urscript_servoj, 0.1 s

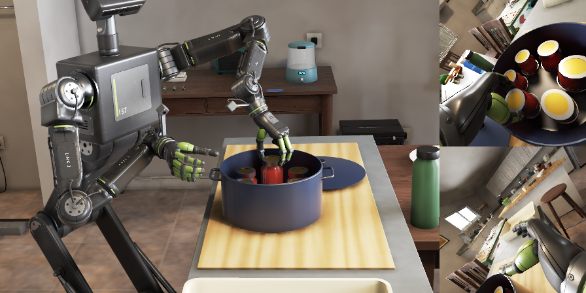R joints 23 24 -55 132 -52 -95 144, 473 -131 1028, 96 27 -11, 27 -96 5, 86, tips 15 -4 124, 21 97 125, 4 97 125, -12 98 121, -28 96 106. L joints 114 40 -125 115 60 -57 87, 496 154 940, -3 0 -100, -100 1 3, 50, tips 16 -13 124, 24 -79 125, 6 -79 125, -10 -43 56, -22 -42 50. Torso joints 410. Base. Camera 1488 -1437 1634, -56 76 -33, 81 58 -5
servoj([0.3970, 0.4135, -0.9629, 2.2957, -0.9020, -1.6647, 2.5194]) # right
rq_move(26) # right
set_thumb([0.015, -0.004, 0.124]) # right
set_index([0.021, 0.097, 0.125]) # right
set_middle([0.004, 0.097, 0.125]) # right
set_ring([-0.012, 0.098, 0.121]) # right
set_little([-0.028, 0.096, 0.106]) # right
servoj([1.9821, 0.6948, -2.1842, 2.0137, 1.0409, -0.9954, 1.5236]) # left
rq_move(122) # left
set_thumb([0.016, -0.013, 0.124]) # left
set_index([0.024, -0.079, 0.125]) # left
set_middle([0.006, -0.079, 0.125]) # left
set_ring([-0.010, -0.043, 0.056]) # left
set_little([-0.022, -0.042, 0.050]) # left
set_torso([0.410])
set_base([0.000, 0.000, 0.0000])

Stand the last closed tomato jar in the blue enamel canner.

servoj([0.3959, 0.4140, -0.9637, 2.2957, -0.9036, -1.6643, 2.5206]) # right
set_thumb([0.015, -0.005, 0.124]) # right
set_index([0.021, 0.098, 0.125]) # right
set_middle([0.004, 0.098, 0.125]) # right
set_ring([-0.012, 0.099, 0.121]) # right
servoj([1.9372, 0.6938, -2.1812, 2.0115, 0.9866, -0.9927, 1.5529]) # left
rq_move(161) # left
set_thumb([0.019, -0.051, 0.114]) # left
set_index([0.021, -0.061, 0.121]) # left
set_middle([0.006, -0.061, 0.120]) # left
set_ring([-0.010, -0.042, 0.056]) # left
set_little([-0.022, -0.042, 0.051]) # left
set_base([0.000, 0.000, -0.0001])
